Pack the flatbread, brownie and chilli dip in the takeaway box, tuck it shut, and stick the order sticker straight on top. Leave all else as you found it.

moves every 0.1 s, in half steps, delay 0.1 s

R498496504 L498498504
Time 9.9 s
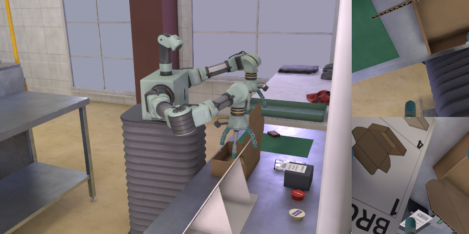C519 R559658610500600500530500596142t500418647i571541647m429541647e500613574 L591643705500600500471500404142t500582647i571459647m429459647e591596774

R498492504 L498494504
R499480502e505484503 L498482504e501486498
R499464502e504466502 L499464502e501468498
R499446502e505450503 L497444501e499450497
R498440504e505448503 L496440503e499446497
R496442503e505450503 L496442503e499448497
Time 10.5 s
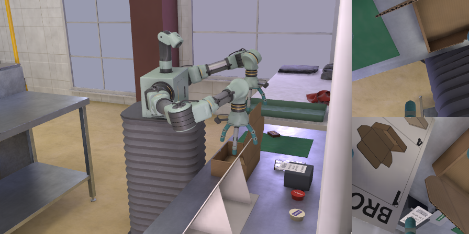C519 R559652610500600500530500596142t500418647i571541647m429541647e500608574 L591638705500600500471500404142t500582647i571459647m429459647e591590774

R498448504e505454503 L498450504e501454498
R498450504e505454503 L499452502e501456498
R498454504e505456503 L499454502e501458498
R498454504e504458502 L499456502e501460498
R496458503e504460502 L498458504e501462498
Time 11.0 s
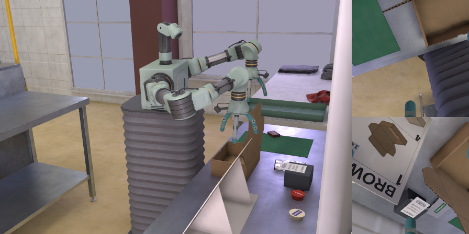C519 R559642610500600500529500596142t500418647i571541647m429541647e500597574 L590627705500600500471500404142t500582647i571459647m429459647e591579774

R496460503e504462502 L498462504e503464499
R499464502e504464500 L498466504e504466500
R499476502e504474500 L498476504e504478500
Le503490499
hold
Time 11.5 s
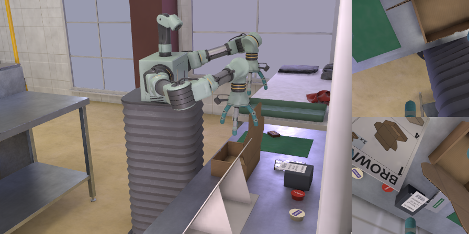C519 R559632610500600500530500596142t500418647i571541647m429541647e500588574 L591618705500600500471500404142t500582647i571459647m429459647e591571774

hold
R498494504
L496496503
Rt500502500i499499500m501499500 Lt500498500i498501500m502501500
R480496499t500510500i492495500m508495500 Lt500490500i491505500m509505500
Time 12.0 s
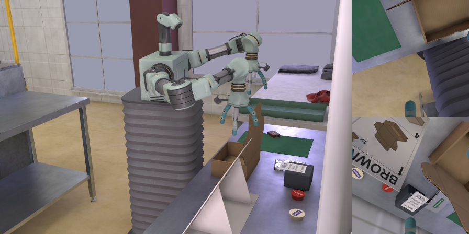C519 R558633610500600500530500596142t500418647i571541647m429541647e500588574 L591618705500600500471500404142t500582647i571459647m429459647e591571774

R456496495t500512500i490494500m510494500 Lt500491502i492505503m508505503
R430496489t500511500i491495500m509495500 Lt500501500i500500499m500500499
R411496487t500507499i491495499m509495499 Lt500499499i497502499m503502499
R408496485t500506500i491495500m509495500 Lt500499499i499500499m501500499
R411496487t500505500i491495500m509495500 Li497502499m503502499
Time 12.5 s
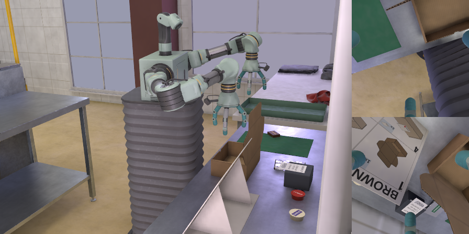C519 R546633608500600500529500596117t500433647i557533647m443533647e490588571 L591618705500600500471500404132t500575647i564463647m436463647e591571774

R438496491t500506500i496498500m504498500 Lt500496500i498501500m502501500
R468496498t500507500i496498500m504498500 Lt500488502i484509502m516509502
Rt500508500i496498500m504498500 Lt500501500i499500500m501500500
Rt500504500i499500500m501499500 Lt500495501i491505501m509505501
Rt500508500i485491499m515491499 Lt500504499i507496499m493496499
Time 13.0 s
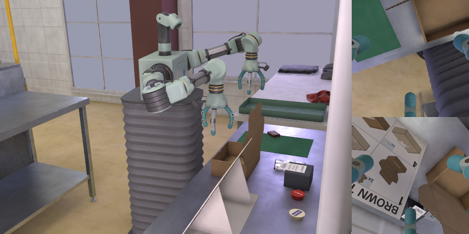C519 R536632606500600500529500596099t500443647i550529647m450529647e478589569 L590618705500600500471500404115t500568648i555468648m445468648e591571774

Rt500500499i498499500m502499500 Lt500501499
Rt500503500i493496500m507496500 Li506497499m494497499
Rt500498500i505503500m495503500
R496494505i504502500 L494494504
R496494505
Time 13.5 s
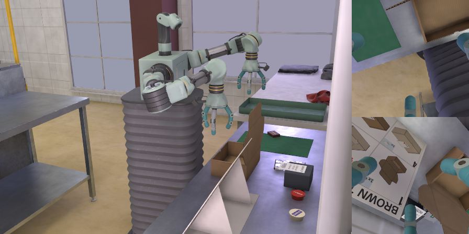C519 R536632606500600500529500596088t500446647i544526647m456525647e478589569 L590618705500600500471500404124t500570647i560465647m440465647e591571774

L496494505
hold
R498496504
hold
L498498504
B499499503
B496496510
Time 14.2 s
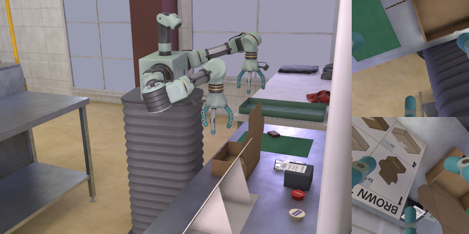C519 R536632606500600500529500596093t500445647i547527647m453527647e478589569 L590618705500600500471500404124t500570647i560465647m440465647e591570774

B492492519
B488487529
B485483538
B482480546
B479476554
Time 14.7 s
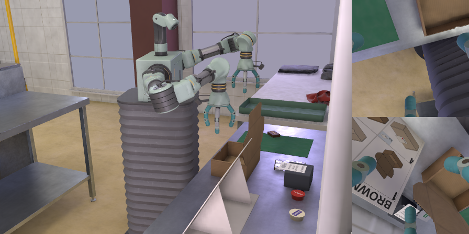C519 R539632608500600500520500598093t500445647i547527647m453527647e484589566 L583618712500600500480500402124t500570647i560465647m440465647e580570780

B477473561
B475470568
B473468573
B471465577
B470464580
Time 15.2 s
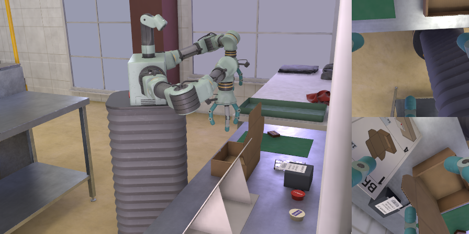C519 R547632614500600500496500600093t500445647i547527647m453527647e502589561 L565618726500600500505500400124t500570647i560465647m440465647e547570791

B469463583
B468462584
B468462584
B469463583
B470464581
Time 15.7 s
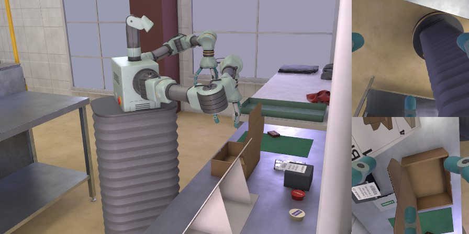C519 R553632624500600500466500594093t500445647i547527647m453527647e527589559 L537618736500600500534500406124t500570647i560465647m440465647e501570792

B471465578
B473467573
B475470568
B477473562
B479476555
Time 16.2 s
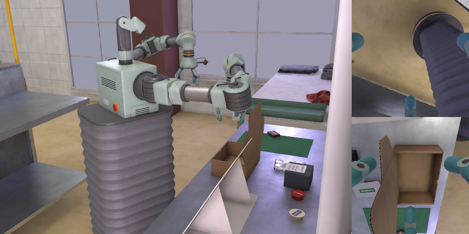C519 R557632634500600500442500581093t500445647i547527647m453527647e550589565 L512618737500600500558500419124t500570647i560465647m440465647e461570782

B482479547
B485483539
B488487530
B492492520
B496496511
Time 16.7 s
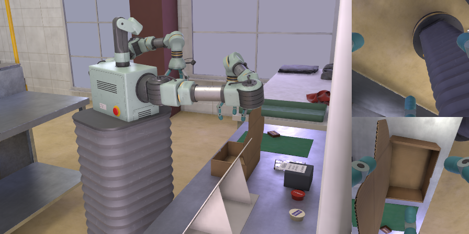C519 R558632640500600500431500572093t500445647i547527647m453527647e562589572 L498618735500600500570500428124t500570647i560465647m440465647e438570771

hold
hold
hold
hold
hold
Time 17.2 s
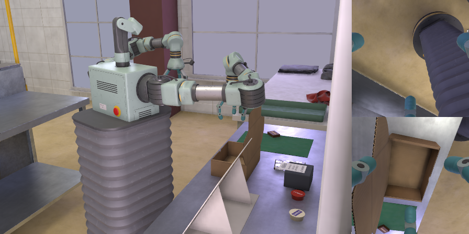C519 R558632641500600500430500571093t500445647i547527647m453527647e563589573 L497618736500600500571500429124t500570647i560465647m440465647e436570769

hold
hold
hold
hold
R503460499 L488508512500494500500t500493500i497502500m503502500
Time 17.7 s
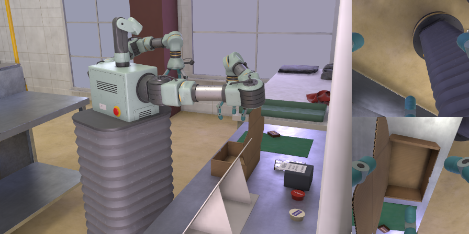C519 R558632641500600500430500571093t500445647i547527647m453527647e563589573 L497618735500600500571500429124t500570647i560465647m440465647e436570769

R514424498 L478520527500488500500
R539400497 L462540553500476500500i497502500m503502500
R565406493 L448554573500468500500i496502500m504502500
R594434489500492500500 L440564584500462500500
R612466483498484499500 L439568586500462500500i496502500m504502500
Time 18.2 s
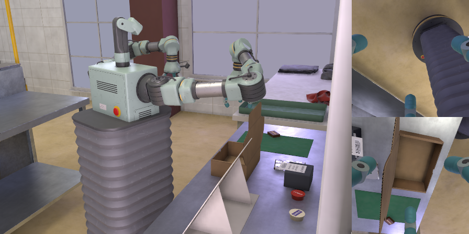C519 R567616640499600500430499571093t500445647i547527647m453527647e563583574 L490625745500600500581500441113t500563647i556468647m444468647e428575773

R621502473498476499500 L441568587501462498500t500499500
R623526465499472497500 L441568587500462500500t500498500
R616546460501470498500 L441566587500462500500t500492500i489507500m511507500
R610558455499470497500 L440566589502460501500t500499500i499500500m501500500
R600570452499470497500 L438566588502460501500t500490500i486508500m514508500
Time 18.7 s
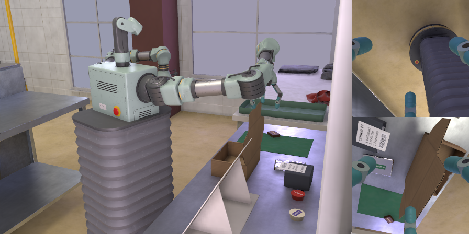C519 R594619633499600500417499556093t500445647i547527647m453527647e563581573 L478641766500600499595500468099t500559647i549472647m451472647e410586778

R593578449499468497500 L438568588503460499500t500503500i505497500m495497500
R584586445499468497500 L438568588500462500500
R577592441499468497500 L440568589500462500500
R566596436501470498500 L441568587500462500500
R557600432501470498500 L441568587501460498500
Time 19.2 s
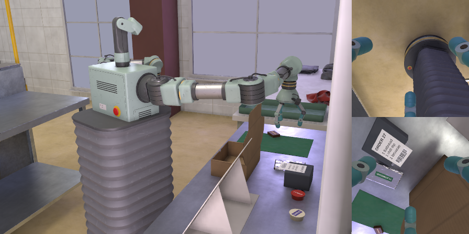C519 R614638621499600500406499534093t500445647i547527647m453527647e563586573 L465657786500600499600500498105t500561647i552470647m448470647e395595778

R547604429502470496500 L439566586503460499500
R536606429500468496500 L439566586503460499500
R525606428499468497500 L441566587502462501500
R516608428501470498500 L440568589500462500500
R508612433501472498500 L440568589500462500500
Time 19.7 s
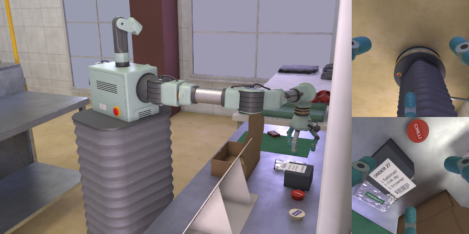C519 R624662605499600500401499510093t500445647i547527647m453527647e563595571 L452673807500600499596500529106t500561647i553469647m447469647e388603777

R501614438501474498500 L443566583503462499500
R496608452501480498500 L451554570503468499500
R494596466 L464540552503476499500
R495562482 L480520528
L490506511
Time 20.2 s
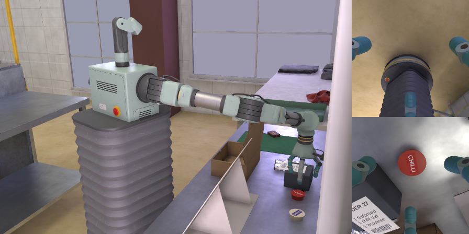C519 R624687594500600500400500495093t500445647i547527647m453527647e562603570 L441686823500600499585500552106t500561647i553469647m447469647e391609776

hold
hold
R496496500
hold
hold
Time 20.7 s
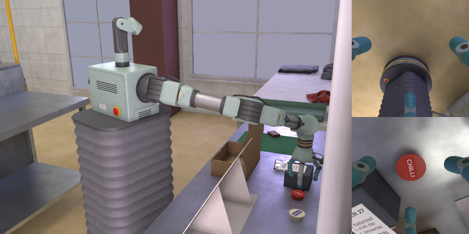C519 R624689593500600500400500495093t500445647i547527647m453527647e561605570 L441687824500600500585500553106t500561647i553469647m447469647e391610776

hold
R497498501 L500500500
R499498502 L502500501
hold
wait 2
R493520506t500505500i497498500m504498500
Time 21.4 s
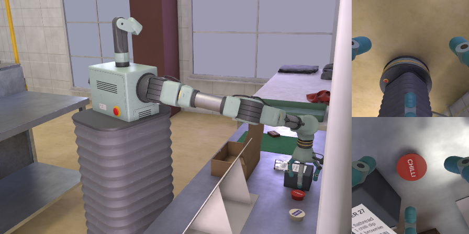C519 R624689594500600500400500495093t500445647i547527647m453527647e562605571 L441687824500600500585500553106t500561647i553469647m447469647e392610776

R490544511i496498500
R487562514t500505500m504497500
R489564515t500505500i496498500m504497500
R490560511t500505500i496497500m504497500
R492554507t500505500i496497500m504498500
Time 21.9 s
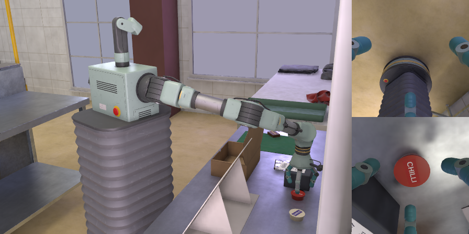C519 R623699596500600500400500495084t500451647i544525647m457525647e562610574 L441687824500600500585500553106t500561647i553469647m447469647e392610776

R495544502t500505500i496497500m504498500
R496534500t500505500i496498500m504498500
R496518498t500505500i495498500m504498500
R498506499t500505500i495498500m504498500
Rt500505500i495497500m504498500
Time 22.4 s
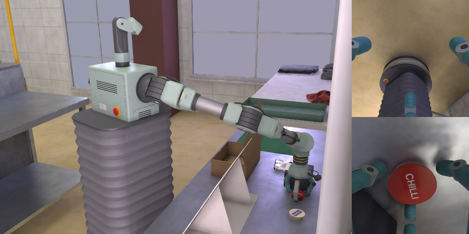C519 R622709597500600500400500495070t500458647i538522647m463521647e563616578 L441687824500600500585500553106t500561647i553469647m447469647e392610776

Rt500505500m504498500
Rt500505500i495497500m504497500
Rt500505500i495497500m504497500
Rt500505500i495497500m504497500
R498498499500500500500t500505500i495497500m505498500
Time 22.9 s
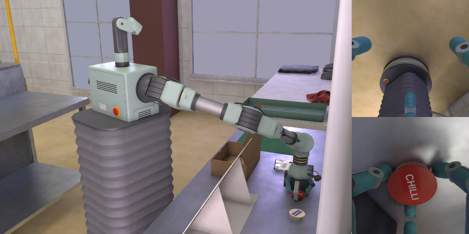C519 R622709597500600500400500495057t500466647i533519647m468518647e563616578 L441687824500600500585500553106t500561647i553469647m447469647e392610776

Rt500505500i495497500m505498500
Rt500499500i499500500m505498500
Rt500499500m504497500
Rt500504499i496497499m503498499
Rt500506498i494496498m504498498
R498494499
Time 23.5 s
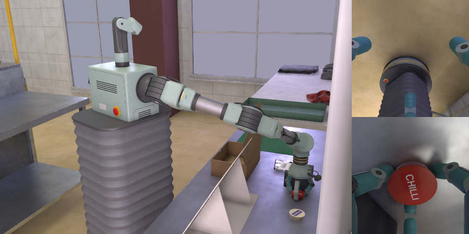C519 R622709597500600500400500495049t500469647i531518647m473515647e563616579 L441687824500600500585500553106t500561647i553469647m447469647e392610776

R497474501e504480497
R497448501t500504499m504497499
R497414505
R497392507
R496376514
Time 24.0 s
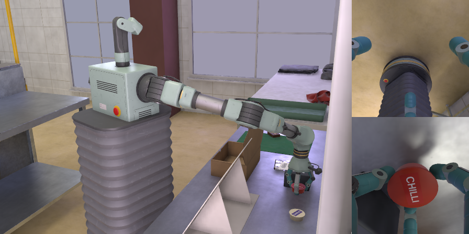C519 R622702597500600500400500495048t500470646i530518647m474515646e563610575 L441687824500600500585500553106t500561647i553469647m447469647e392610776

R497372516
R496372518
R497372521
R497372521
R498372523
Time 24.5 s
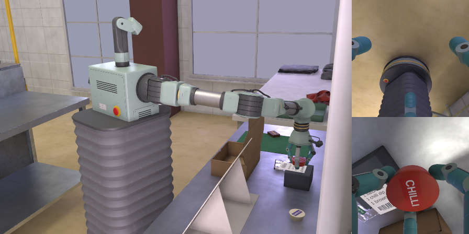C519 R622671602500600500400500495046t500470646i529517646m474514646e561598568 L441687824500600500585500553106t500561647i553469647m447469647e392610776

R496372522
R497372525i495498499m503499499
R496374527
R496374527
R495380524
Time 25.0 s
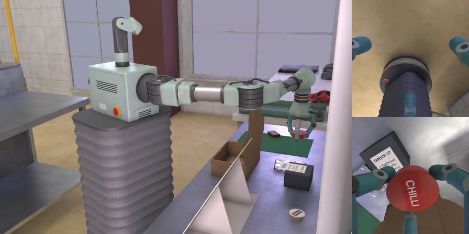C519 R622643607500600500400500495046t500471646i529518646m474515646e562590569 L441687824500600500585500553106t500561647i553469647m447469647e392610776

R496390522
R496428514
R497464507
hold
hold
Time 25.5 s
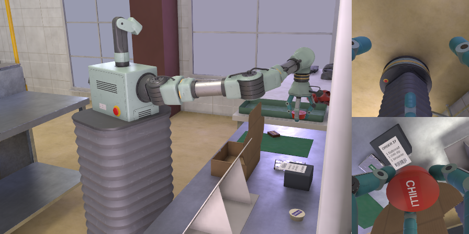C519 R622625611500600500400500495046t500471646i529518646m474515646e563582574 L441687824500600500585500553106t500561647i553469647m447469647e392610776

Ri496497499m504500499
hold
hold
B500501499
B500502495
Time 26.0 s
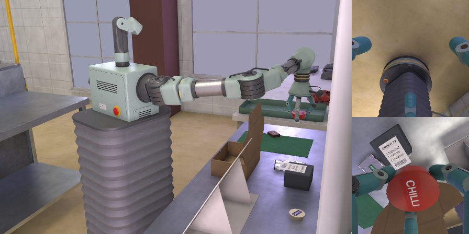C519 R622625611500600500400500495046t500471646i529518646m475515646e563582574 L441687824500600500585500553106t500561647i553469647m447469647e392610776

B501505489
B502507482
B502510477
B503512471
Ri496498499m504498498 B504515465
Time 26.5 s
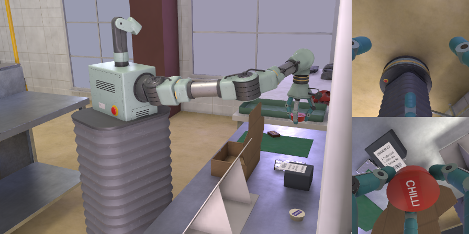C519 R618626603500600500400500501046t500471646i529518646m475515646e558582570 L450687826500600500588500548106t500561647i553469647m447469647e397610780

B504518459
B504520455
B505521450
B506523444
B507526439
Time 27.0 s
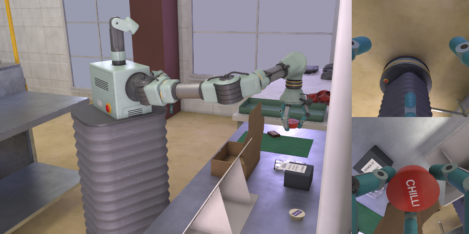C519 R604625583500600500401500517046t500471646i529518646m475515645e541582561 L475687830500600500595500533106t500561647i553469647m447469647e414610793

B508528435
B508529432
Ri495498499m503499500 B508531428
B508532424
B509533421
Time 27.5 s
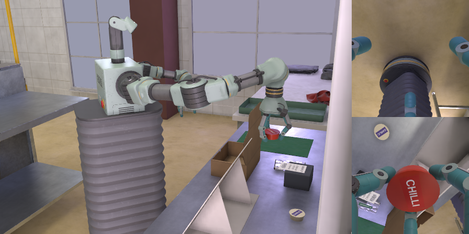C519 R578626557500600500409500541046t500471646i529518646m475515646e512582551 L514687829500600500600500508106t500561647i553469647m447469647e444610807

B510534419
B510535417
B510536415
B510537413
B511537412
